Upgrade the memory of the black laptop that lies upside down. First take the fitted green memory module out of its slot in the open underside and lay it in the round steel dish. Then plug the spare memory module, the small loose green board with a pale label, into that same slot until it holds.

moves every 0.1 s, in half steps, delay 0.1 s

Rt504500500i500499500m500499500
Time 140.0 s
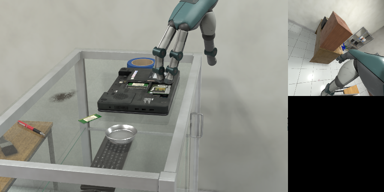C523 R520562424500600500427500432096t515488623i521606624m504606625e603520506

Rt504510501m500485500
Rt502520503i500498500m500482501
Rt500526502i500495501m499486502
Rt501525500i500493501m499482498
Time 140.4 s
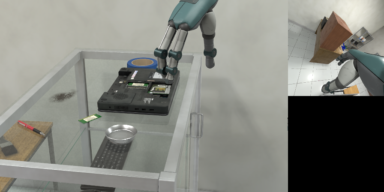C523 R520562424500600500427500432080t518502625i521603625m504591626e603520506

Rt501518499i500493501m500482497
Rt501510499i500494501m501483497
Ri500494500m501484494
Ri500495500m501484494
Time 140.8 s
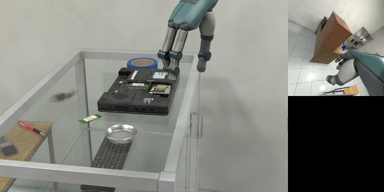C523 R520562424500600500427500432042t519524625i521593626m504568622e603520506

Ri500496500m501485493
Ri500498500m501486492
Rm500487491
Rm500488490
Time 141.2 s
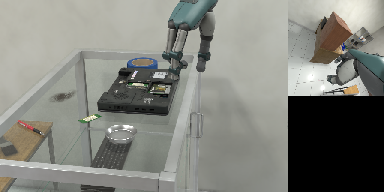C523 R520562424500600500427500432031t519524625i521590626m505551613e603520506

Rm500489489
R494500509497502505500m500490489
R484502525491504512500m500491488
R468502548488508516500m500492488
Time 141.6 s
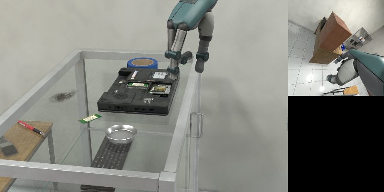C523 R519562425497600498427497432023t519525625i521589626m505536600e604520507

R451502571490512518500m501495490
R437504584492516515500m500498492
R435504592495516513500m500500494
R438504596497516512500m500501495
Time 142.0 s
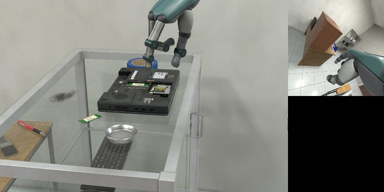C523 R506563441485599492421483441021t519524625i521589626m505531586e607516516

R442504599500516510500m500502495
R444506600500516508500m500502495
R448508601503516507500m500502496
R453508604503518507500m500502496
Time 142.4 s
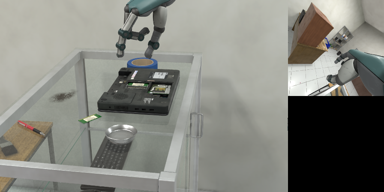C523 R496564458478597494416478450022t519524625i521589626m505533580e608515520

R457510605503518507500
R461510606503516505500m500501498
R463510606503516503500
R466512609503518503500
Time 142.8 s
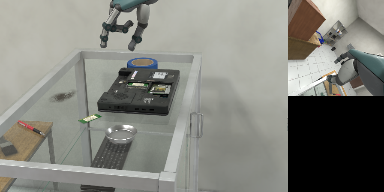C523 R487566479474597498412476460023t519524625i521589626m505534576e608515524

R470512610505516503500
R476512611505516503500
R480514612505518503500
R484516613504518501500
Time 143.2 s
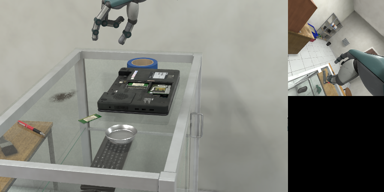C523 R481568501472596504408475470023t519524625i521589626m505535576e607514527

R488516612504516501500
R490518611506516501500
R496520612506516499500
R500522613504516499500
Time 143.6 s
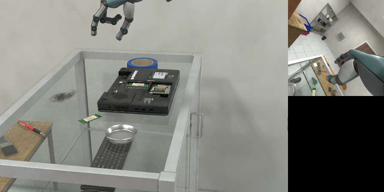C523 R478572524473596510405475480023t519524625i521589626m505535576e607514531

R503522612504518499500
R507526611505518497500
R511528609505516497500
R515530610505516497500
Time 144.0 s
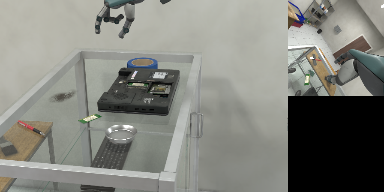C523 R479577546476596516403477491023t519524625i521589626m505535576e606515535

R518532609505516497500
R522536606503516495500
R525538604503516495500
R528542601504516493500
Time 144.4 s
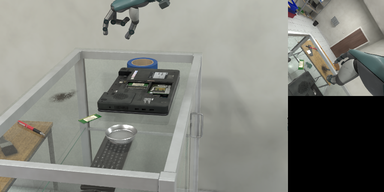C523 R483584567481596521402480502023t519524625i521589626m505535576e604515539

R532548598502516492500
R533554594502514492500
R534560590500514490500
R532570582498512489500
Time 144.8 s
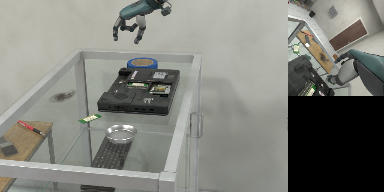C523 R489595587488596524402485512023t519524625i521589626m505535576e602517544

R530578573499512487500
R525582559497508487500
R519580543496506489500
R512570526496504491500
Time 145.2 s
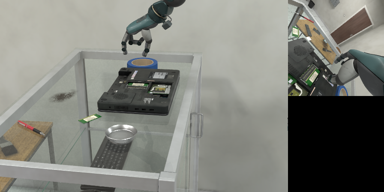C523 R495611600499597522402494520023t519524625i521589626m505535576e596521550

R507556514496502493500
R503536507497500495500
R501516502
R502502500500500500500
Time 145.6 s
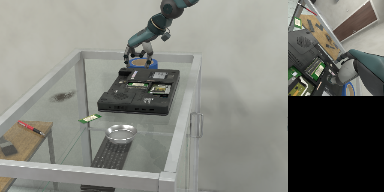C523 R496621603504598520402499521023t519524625i521589626m505535576e590524554

hold
hold
hold
R497518493498500500500
R498534489496502499500
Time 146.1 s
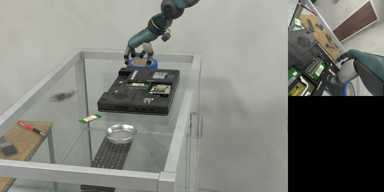C523 R496621603504598520402499522023t519524625i521589626m505535576e590524554

R499544487496502499500
R498542489496502499500
R500536492
R499526496
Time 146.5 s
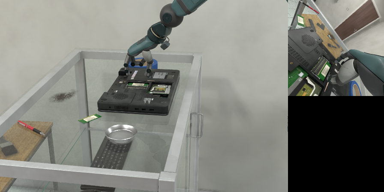C523 R496629600505598518403500523023t519524625i521589626m505535576e587527555

R500514498
R500504500
hold
hold
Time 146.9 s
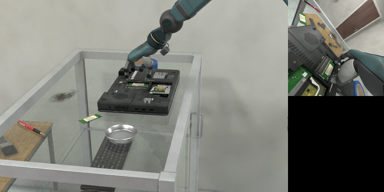C523 R496633600505598517403501523023t519524625i521589626m505535576e586528556

R500504502
R501508502
R501508502
R500506500
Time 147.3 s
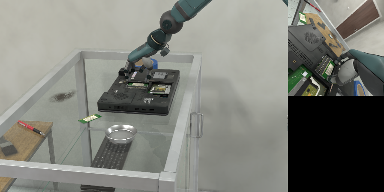C523 R496634600505598517403501523023t519524625i521589626m505535576e585528556

R500506500
R500508500
R500508500i500501499
R500508500
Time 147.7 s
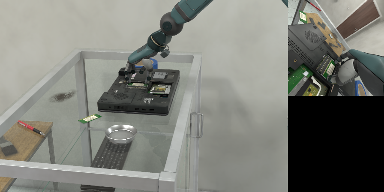C523 R496635600505598517403501523022t519524625i521588626m505535576e585529556

R500506500i501504499
Ri501505499
Rt501500499i501506500
Ri502507500
Rt503500500i501497501
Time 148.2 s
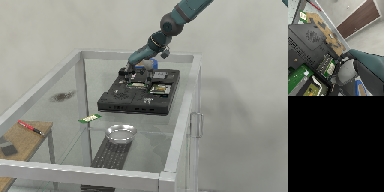C523 R496635600505598517403500523022t519525624i521589625m505535576e584529556

Rt503512500i500486501
hold
R500506500t502513499i500490500
Rt501513498i500490500
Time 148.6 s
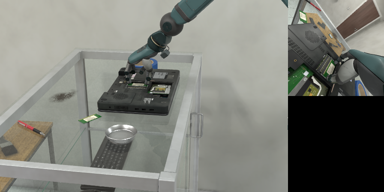C523 R496635600505598517403500523021t520525626i522586626m505535576e584529556

hold
Rt500513498i500489500
Rt499513498
hold
Rt498513497
hold
hold
R498506500
hold
R498504500
hold
hold
Rt501525494i499486499
Rt501527493i499484499
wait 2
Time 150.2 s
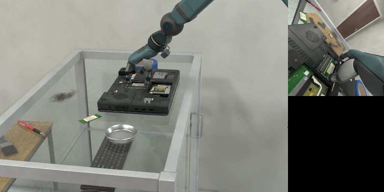C523 R496635600505598517403501523020t520527627i521588626m505535576e585529556

Rt501525493
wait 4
Rt502527492i500486499
Rt502530490i500485499
hold
Ri499483499
hold
Rt501529491
hold
hold
hold
R494502501
R494498501
hold
R494496501
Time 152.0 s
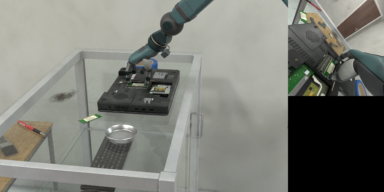C523 R496635600506598517403502523019t520528627i522589626m505535576e585529556

hold
hold
R496494501
hold
hold
R494492501
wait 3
R494490501
hold
hold
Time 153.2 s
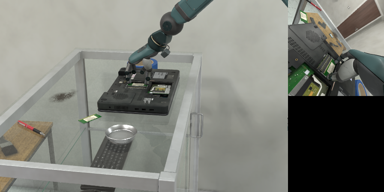C523 R496635600506598517403502523019t520529627i522590626m505535576e585529556

hold
R496498501
hold
hold
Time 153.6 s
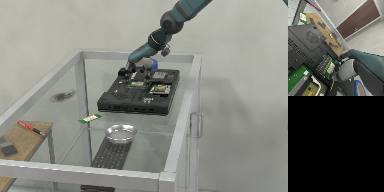C523 R496634600505598517403501523018t519529627i521590626m505535576e585528556

R496496501
hold
hold
R496494501
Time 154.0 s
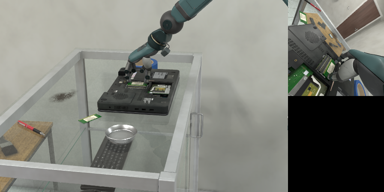C523 R496634600505598517403501523018t519529627i521590626m505535576e585528556

hold
hold
hold
hold
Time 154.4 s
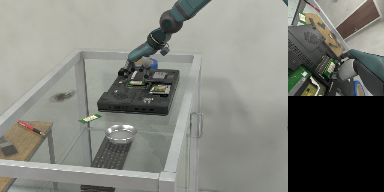C523 R496633600505598517403501523017t518532626i522593625m505535576e585528556

Rt505521493i499482500
R500498500t506521493
Rt507521493
Rt503509496
Rt499503499
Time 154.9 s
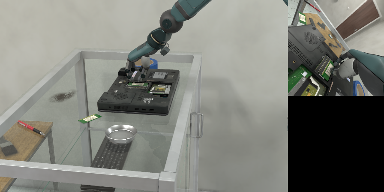C523 R496633600505598517403501523000t524550621i521576626m505535576e585528556

hold
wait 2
R500498500
R500494500
R500492500
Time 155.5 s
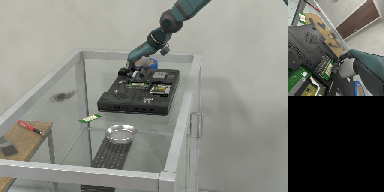C523 R496633600505598517403501523000t523553620i521575625m505535576e585528556

R500490500
R500488500
R502486500
R502490500
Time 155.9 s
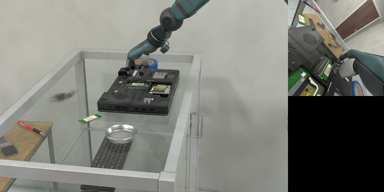C523 R496631600505598518403500523000t523553620i521575625m505535576e586527555

hold
hold
hold
R500500500t499491502i500509500
